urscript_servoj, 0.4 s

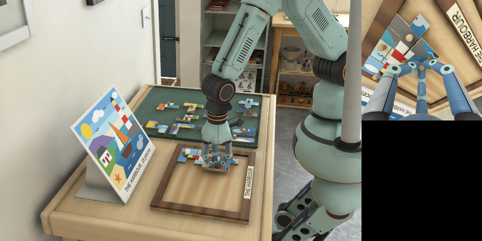R joints -49 30 114 -9 32 -57, 282 339 47, 0 0 -100, -40 91 0, 7, tips 0 -12 146, 10 5 146, -9 5 147. Torso joints 291. Base. Camera 8 1284 729, 33 -81 -48, -93 -38 -1
servoj([-0.8473, 0.5222, 1.9914, -0.1650, 0.5593, -1.0030])
rq_move(243)
set_thumb([0.000, -0.012, 0.146])
set_index([0.010, 0.005, 0.146])
set_middle([-0.009, 0.005, 0.147])
set_torso([0.291])
set_base([0.000, 0.000, 0.0000])

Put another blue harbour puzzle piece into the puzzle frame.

servoj([-0.8427, 0.5438, 1.9903, -0.1704, 0.5389, -1.0018])
rq_move(255)
set_thumb([0.000, -0.004, 0.142])
set_index([0.000, -0.002, 0.140])
set_middle([0.002, -0.001, 0.141])
